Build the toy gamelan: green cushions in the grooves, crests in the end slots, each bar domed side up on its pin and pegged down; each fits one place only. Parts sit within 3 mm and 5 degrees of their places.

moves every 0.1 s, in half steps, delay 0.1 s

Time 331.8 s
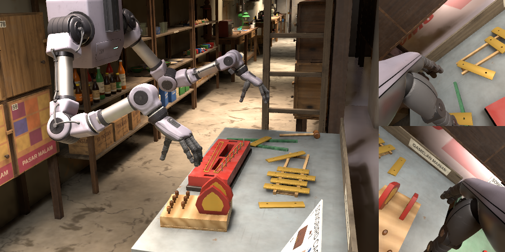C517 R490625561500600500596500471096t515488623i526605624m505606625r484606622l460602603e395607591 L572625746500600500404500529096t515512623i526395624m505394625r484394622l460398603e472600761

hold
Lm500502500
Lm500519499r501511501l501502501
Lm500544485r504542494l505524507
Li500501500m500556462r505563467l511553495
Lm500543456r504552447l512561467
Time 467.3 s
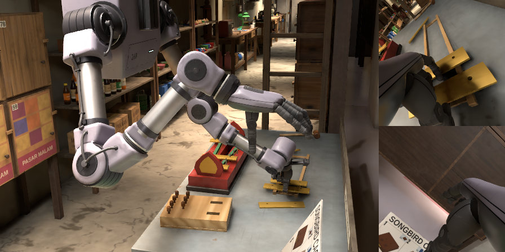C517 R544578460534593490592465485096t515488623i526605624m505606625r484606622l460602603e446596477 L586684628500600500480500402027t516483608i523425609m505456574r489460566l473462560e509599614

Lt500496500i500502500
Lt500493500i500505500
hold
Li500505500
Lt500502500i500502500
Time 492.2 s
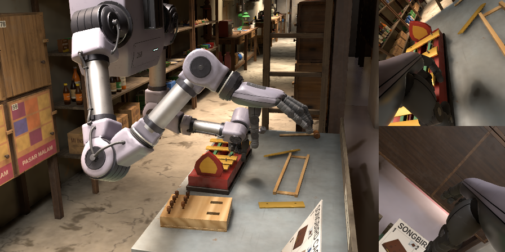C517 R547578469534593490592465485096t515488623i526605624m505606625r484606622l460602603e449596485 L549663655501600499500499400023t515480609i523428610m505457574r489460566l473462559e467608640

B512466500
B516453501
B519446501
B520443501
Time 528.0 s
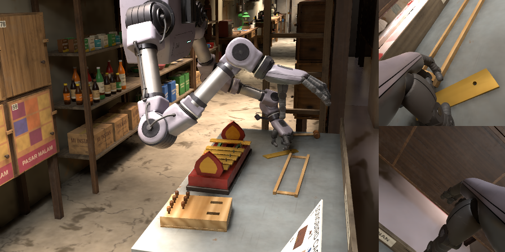C517 R573578525534593490592465485096t515488623i526605624m505606625r484606622l460602603e475596542 L603681731500600500443500582027t515482608i523425610m505456574r489460566l473462560e523591740

L502528498
L500524498
L500518500
hold
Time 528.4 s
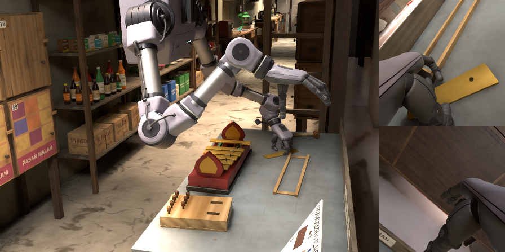C517 R573578525534593490592465485096t515488623i526605624m505606625r484606622l460602603e475596542 L603687730500600500443500582027t515482608i523425610m505456574r489460566l473462560e527593735

hold
hold
Lt500497500i500502500
Lt500493500i500505500
Lt500494500
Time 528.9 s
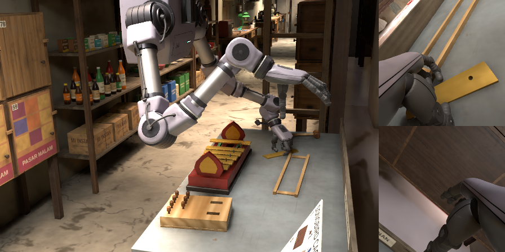C517 R573578525534593490592465485096t515488623i526605624m505606625r484606622l460602603e475596542 L603687730500600500443500582025t516481608i523426610m505456574r489460566l473462560e528593735

Li500505500
Lt500502500i500501500
Lt500498499i499504498m500500499r500500499l500500499
L500502500t501496498i500505498m500500498r500500498l500500498
hold
Lm500500498r500500498
Lt501494499i500505499m500500498l500500499
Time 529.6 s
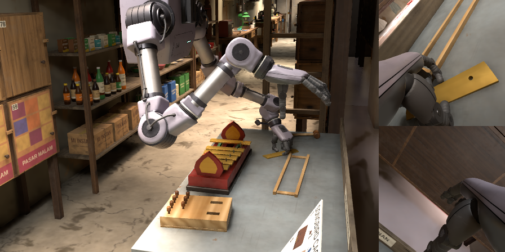C517 R573578525534593490592465485096t515488623i526605624m505606625r484606622l460602603e475596542 L603687730500600500443500582020t515479608i523430609m505456571r489460563l473462557e528593735

Li499506499r500499498
Lt500493498i499507498l500499499
hold
Lt501491498i500508497m500500499r500500499l500499499
L500500502
Lt501490497i499510496m500500498l500500499
hold
Lt501488497i499511496r500500499l500500499
hold
Lt501487496i499512495m500500499
hold
Lt501486495i499514494l500500499
hold
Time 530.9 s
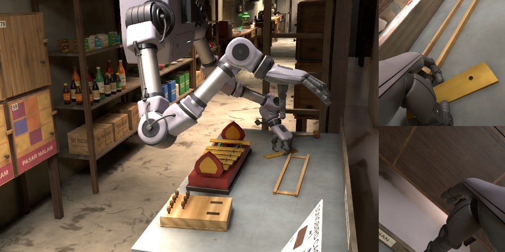C517 R573578525534593490592465485096t515488623i526605624m505606625r484606622l460602603e475596542 L603687730500600500443500582020t515478609i523430610m505456568r489459561l473461554e528593735

Lt502484495i499515494m500500499r500499499
hold
Lt502483494i499516493
hold
L500498500t502482494i499517492m500500499r500500499l500500499
L500476500
L500450500t502480493i498519491l500499499
L502420502
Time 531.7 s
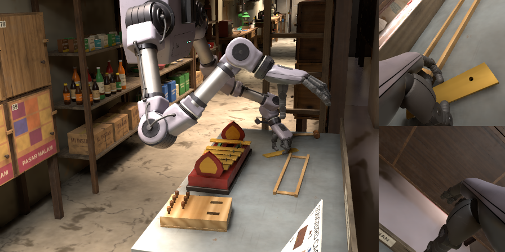C517 R573578525534593490592465485096t515488623i526605624m505606625r484606622l460602603e475596542 L603684730500600500443500582020t515478609i523430610m505456566r488458559l473461553e526592736

L502400502500498500500t503479491i499520489m500499499r500500499
L494396501500488500500
L486404501498476500500
L477424498498468500500t504477490i499521488m500500499l500500499
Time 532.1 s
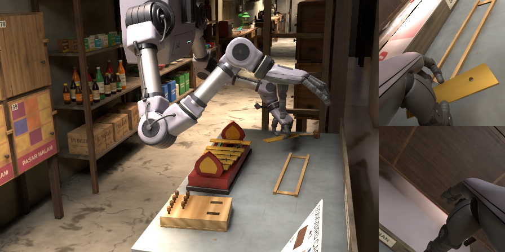C517 R573577525534593490592464485096t515488623i526605624m505606625r484606622l460602603e475596542 L602664731500600501438499579020t514478609i523430610m505455565r488458558l472460553e516585750

L477446496498464500500
L477460494498462500500t504476489i498522487r500499499
L477468494498462500500
L475474496500462500500t504475488i498523486m500500499
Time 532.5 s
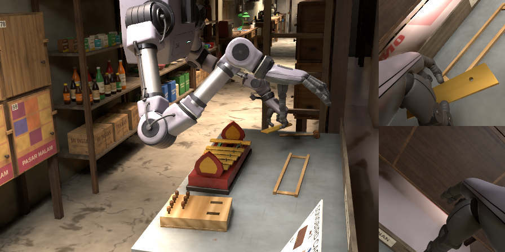C517 R573578525534593490592465485096t515488623i526605624m505606625r484606622l460602603e475596542 L596653730500600500418500558020t514478609i523430610m505456564r488458557l472461552e505572763

L475478496500462500500
L475480496498462498500t504474488i498524485r500500499l500499499
L477480496498460498500t504473488i498525485
L475484498500460500500t505472487i498525484
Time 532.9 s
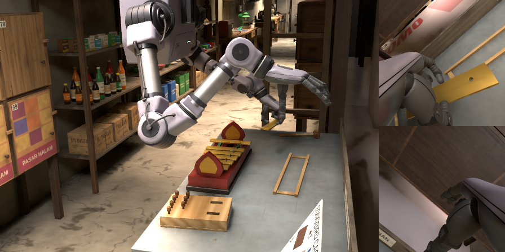C517 R573578525534593490592465485096t515488623i526605624m505606625r484606622l460602603e475596542 L591649729500600500406500533020t514478610i523430610m505456564r488457556l472460551e498569765

L477486498500462500500
L475488498500462500500
L475488498500462500500
L475490498500462500500
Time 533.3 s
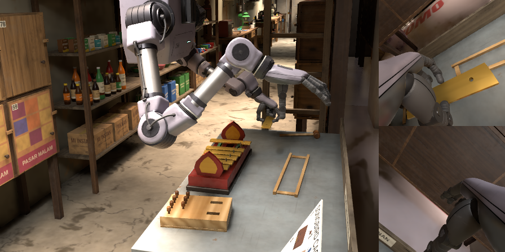C517 R573578525534593490592465485096t515488623i526605624m505606625r484606622l460602603e475596542 L586647729500600500400500509020t515478610i523431610m505456564r488457556l472460551e493570764

L477490496500464500500
L479494498500466500500
L483494497500470500500
L489496498
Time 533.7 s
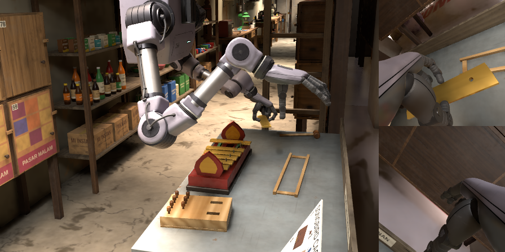C517 R573578525534593490592465485096t515488623i526605624m505606625r484606622l460602603e475596542 L581645728500600500402500481020t515478610i523431610m505456564r488457556l472460551e485576758

L498496498500494500500
hold
hold
B499499500
B494493500
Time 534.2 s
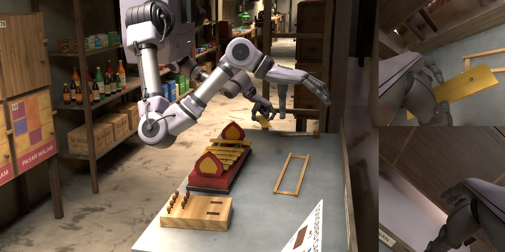C517 R573578525534593490592465485096t515488623i526605624m505606625r484606622l460602603e475596542 L581645728500600500402500478020t515478610i523431610m505456564r488457556l472460551e484577757

B484481500
B474470500
B469463500
B471466500
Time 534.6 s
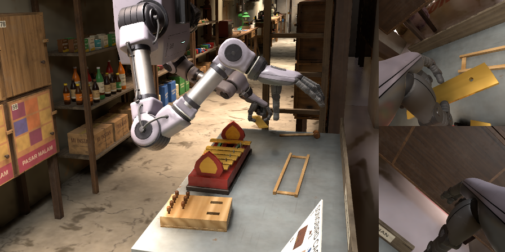C517 R563578519534593490592465485096t515488623i526605624m505606625r484606622l460602603e463596534 L571645722500600499402500478020t515478610i523431610m505456564r488457556l472460551e472577750

L504496501502500500500 B478474500
B489487500
hold
hold
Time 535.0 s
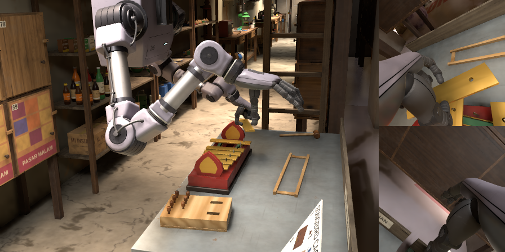C517 R552578512534593490592465485096t515488623i526605624m505606625r484606622l460602603e455596529 L560646715500600500402500478020t515478610i523431610m505456564r488457556l472460551e464577744

hold
L498498500
hold
hold
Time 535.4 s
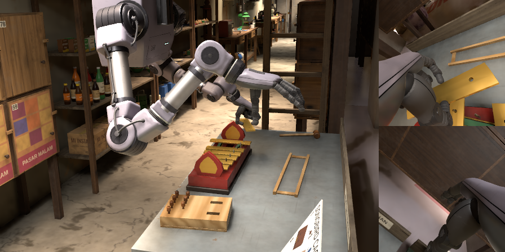C517 R553578513534593490592465485096t515488623i526605624m505606625r484606622l460602603e455596530 L561645716500600500402500478020t515478610i523431610m505456564r488457556l472460551e464577745

hold
L492496499500488500500
L486496499500476500500
L479496498500468500500t505472486i498525485m500499499
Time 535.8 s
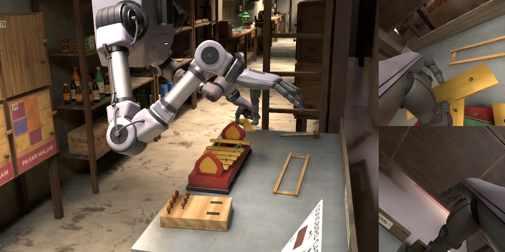C517 R553578513534593490592465485096t515488623i526605624m505606625r484606622l460602603e455596530 L560645716500600500404500473020t515478610i523431610m505456564r488457556l472460551e462579742

L479496496500466500500
L477496498500464500500
L477498496500462500500
L475498498500464500500
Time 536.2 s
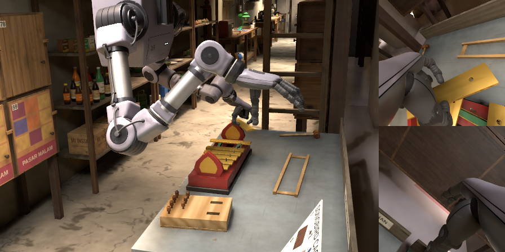C517 R553578513534593490592465485096t515488623i526605624m505606625r484606622l460602603e455596530 L555645715500600500412500452020t515478610i523430610m505455563r488457556l472460551e458585735

L475500496500462500500
L477500498502462500500
L477502496502462500500
L477504496500464500500
